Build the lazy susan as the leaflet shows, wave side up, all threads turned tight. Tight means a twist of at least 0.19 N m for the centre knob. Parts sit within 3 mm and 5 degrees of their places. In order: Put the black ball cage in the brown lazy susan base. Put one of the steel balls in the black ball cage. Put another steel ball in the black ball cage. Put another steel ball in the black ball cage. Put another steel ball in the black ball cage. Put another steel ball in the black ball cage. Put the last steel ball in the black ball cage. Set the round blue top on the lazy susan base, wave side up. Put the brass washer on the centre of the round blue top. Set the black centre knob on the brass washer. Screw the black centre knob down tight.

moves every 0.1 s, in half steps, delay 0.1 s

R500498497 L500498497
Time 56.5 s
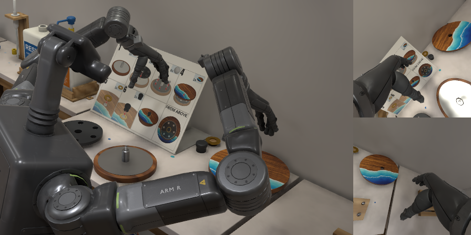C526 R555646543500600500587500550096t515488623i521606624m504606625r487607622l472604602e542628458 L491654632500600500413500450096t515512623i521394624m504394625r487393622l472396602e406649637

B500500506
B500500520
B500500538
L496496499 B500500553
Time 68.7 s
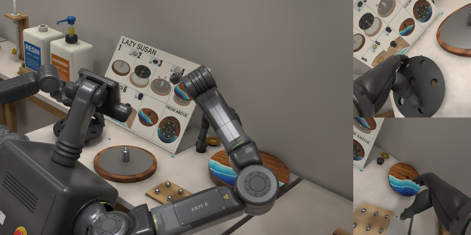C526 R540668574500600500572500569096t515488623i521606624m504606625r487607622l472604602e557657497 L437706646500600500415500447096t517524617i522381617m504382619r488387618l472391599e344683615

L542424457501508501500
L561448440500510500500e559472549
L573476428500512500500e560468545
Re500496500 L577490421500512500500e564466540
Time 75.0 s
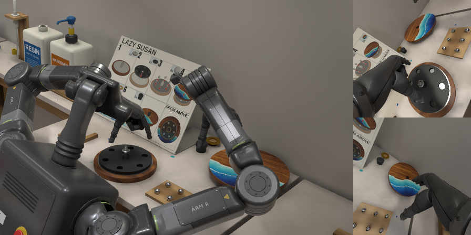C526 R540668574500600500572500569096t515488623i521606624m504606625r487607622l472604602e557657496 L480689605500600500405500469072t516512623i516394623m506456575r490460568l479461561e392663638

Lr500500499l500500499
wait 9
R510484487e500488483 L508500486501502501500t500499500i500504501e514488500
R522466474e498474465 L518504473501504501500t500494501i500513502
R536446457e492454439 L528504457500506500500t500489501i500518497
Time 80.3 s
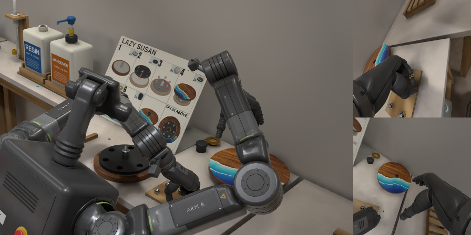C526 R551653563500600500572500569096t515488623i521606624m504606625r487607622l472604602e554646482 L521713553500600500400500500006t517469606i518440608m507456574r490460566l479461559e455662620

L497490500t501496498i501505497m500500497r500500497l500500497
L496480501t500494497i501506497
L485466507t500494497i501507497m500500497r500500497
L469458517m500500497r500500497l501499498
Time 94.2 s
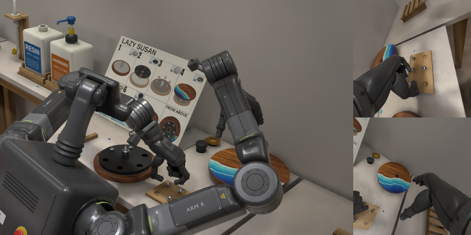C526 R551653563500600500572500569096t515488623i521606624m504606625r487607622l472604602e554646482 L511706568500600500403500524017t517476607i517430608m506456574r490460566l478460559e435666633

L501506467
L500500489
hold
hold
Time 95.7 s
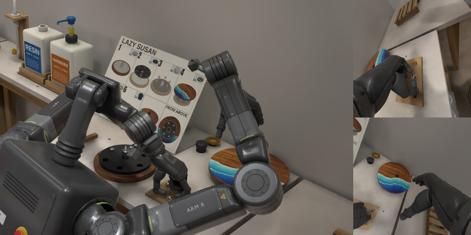C526 R551653563500600500572500569096t515488623i521606624m504606625r487607622l472604602e554646482 L512712561501600500404501526011t517472607i517435608m506456574r490460566l478460559e441667631

L496512499t500499500i501505500
Lt500498500i500505500
Lt500497500i500505500
Lt500496500i500501500
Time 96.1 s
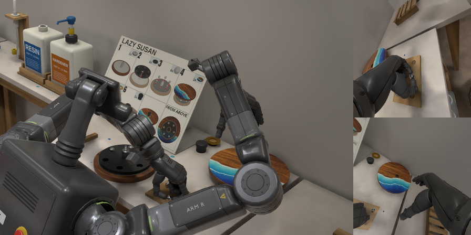C526 R551653563500600500572500569096t515488623i521606624m504606625r487607622l472604602e554646482 L512713560501600500404501526007t517470607i518439608m506456574r490460566l478460559e441668631

Lt500500499i500501499
L497498500t501498498i501504498m500500499r500500499l501500499
L499490501t501496497i501506497m500500497r500500497l501500497
L499478501i501506497
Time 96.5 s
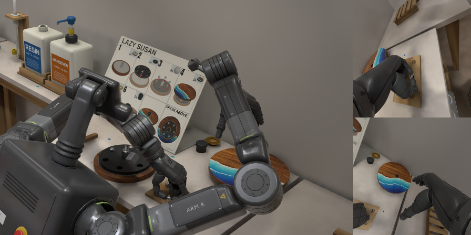C526 R551653563500600500572500569096t515488623i521606624m504606625r487607622l472604602e554646482 L512713560500600500404500526006t518469606i518440608m506456573r490460566l479460559e441668631

L493462513500500500500t500494498i501507497m500500497r500500497
L485454530m500500497r500500497l500500498
L474452561m500500497l500500498
L464460582m500500497r500500497l500499498
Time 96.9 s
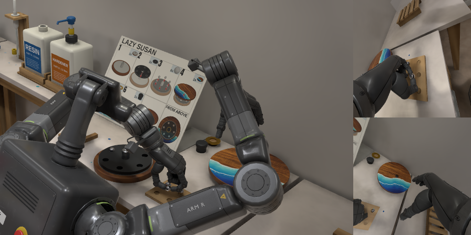C526 R551653563500600500572500569096t515488623i521606624m504606625r487607622l472604602e554646482 L510706565500600500404500526004t518468606i518441608m506456569r490460562l479460556e438665632

L459464597e407506532
L457468598m500500497r500500497l500499498e407508527
L459466600e410512521
L459468600e415516515
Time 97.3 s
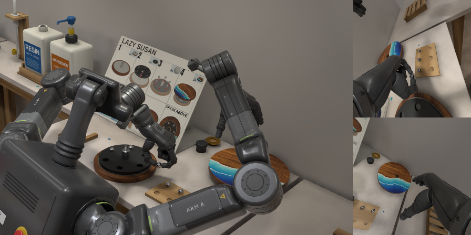C526 R550653563500600500572500569096t515488623i521606624m504606625r487607622l472604602e554646482 L502699585501600500404501526004t518468606i518440608m506456566r491460559l479459553e420666638

L457472598m500499498r499499498l500499498
L459484597
L468522578
L478556554m500499499r500498499
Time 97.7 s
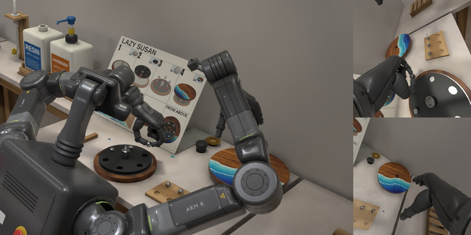C526 R550653563500600500572500569096t515488623i521606624m504606625r487607622l472604602e554646482 L494695605501600500404501526005t518468606i518440608m506455564r490459557l478458551e403670640

L489564526
L494548509
L499526499
hold
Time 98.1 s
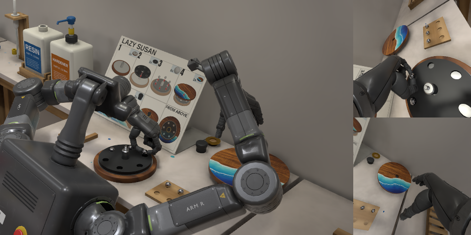C526 R550653563500600500572500569096t515488623i521606624m504606625r487607622l472604602e554646482 L492707610500600500404500526005t518468606i518440608m506455563r490458556l478458551e396677641

hold
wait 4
L501496496
hold
L500498497
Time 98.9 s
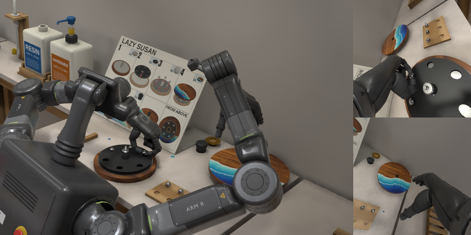C526 R550653563500600500572500569096t515488623i521606624m504606625r487607622l472604602e554646482 L492707610500600500404500526005t518468606i518440608m506455563r490458556l478458551e396677641

hold
hold
L499500499
L499502499e497494500
L499502499e500496500
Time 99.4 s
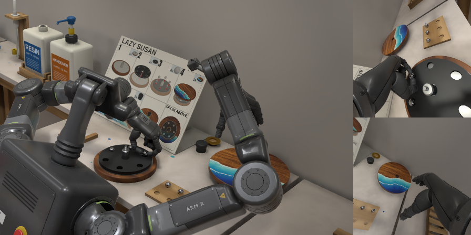C526 R550653563500600500572500569096t515488623i521606624m504606625r487607622l472604602e554646482 L492708610500600500404500526005t518468606i518440608m506455563r490458556l478458551e397677641

hold
hold
hold
Lt500498499i501504499
L500498500500498500500t499500500i500501500
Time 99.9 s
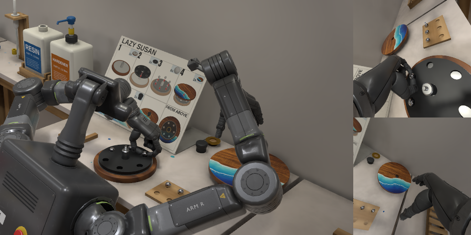C526 R550653563500600500572500569096t515488623i521606624m504606625r487607622l472604602e554646482 L492708610500600500404500526005t518468607i518440608m506455563r490458556l478458551e396676641

L500496500t500501500i500499500
L499492499500500500500t500502500i500498499
L499476499500502500500t501503500i500498499
L501460493t500504501i499498500
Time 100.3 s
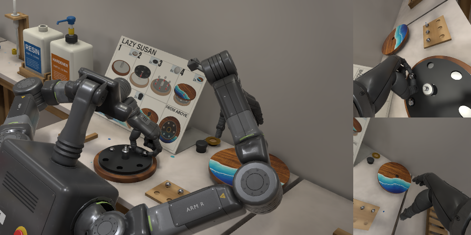C526 R550653563500600500572500569096t515488623i521606624m504606625r487607622l472604602e554646482 L492706610500600500403500526008t518470607i518438608m506455563r490458556l478458551e397676641

L512448473t499507500i499492500m500501504r500500503l501502502
L526452450t499505499i499493500m500502507r500501504l501503503
L539472429m500502507r500502507l500502505
L544496417m500501507e573476493
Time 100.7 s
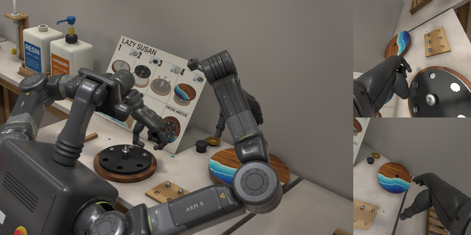C526 R550653563500600500572500569096t515488623i521606624m504606625r487607622l472604602e554646482 L496698603500600500404500526017t517476607i517431608m506456568r490458559l479461553e402672640

L547510412r500500504l500500502e580478489
L547512412m500500503r500500502l501500502e582480485
L544522417r500500502
L539530426m500500501r500500502
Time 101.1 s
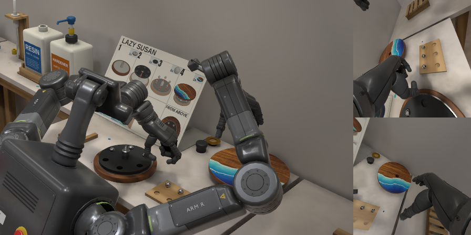C526 R551653563500600499572500569096t515488623i521606624m504606625r487607622l472604602e554646482 L506700586500600500404500526017t517476606i517431608m506457573r490459564l479461557e418667639

L522538452r500500502l500500502
L510538476
L501524493l500500502
hold
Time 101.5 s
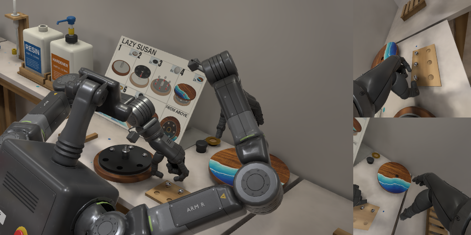C526 R551653563500600500572500569096t515488623i521606624m504606625r487607622l472604602e554646482 L511708577500600500404500526017t517476606i517431608m506457574r490459566l479461559e429669636

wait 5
L499498501
hold
hold
L497498500
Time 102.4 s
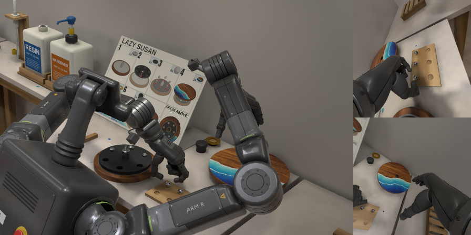C526 R551653563500600500572500569096t515488623i521606624m504606625r487607622l472604602e554646482 L511708577500600500404500526017t517476606i517431608m506457574r490459566l479461560e429670636

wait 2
L499508499t500497500i500503500
L499520499t500495500i500505500
L499524499
L499518499i501505500
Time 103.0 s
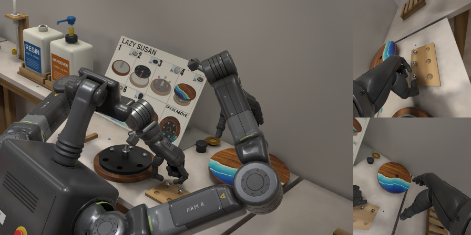C526 R551653563500600500572500569096t515488623i521606624m504606625r487607622l472604602e554646482 L511711577500600500404500526014t517474606i517433608m506457574r490459566l479461560e429671636

L499510499i501505500
Lt500498500i500505500
Lt500498500i500505500
Lt500497500i500505500
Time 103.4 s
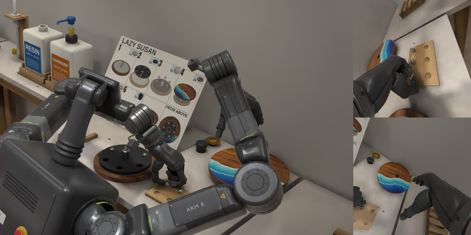C526 R551653563500600500572500569096t515488623i521606624m504606625r487607622l472604602e554646482 L511713577500600500404500526008t517471606i518439608m506457574r490459566l479461560e429672637

Lt501500500i500501500
L497496500t501498499i501502498m500500499r500500499l500500499
L497488500t501495498i501504497m500500497r500500497l501500497
L494476500i501506497
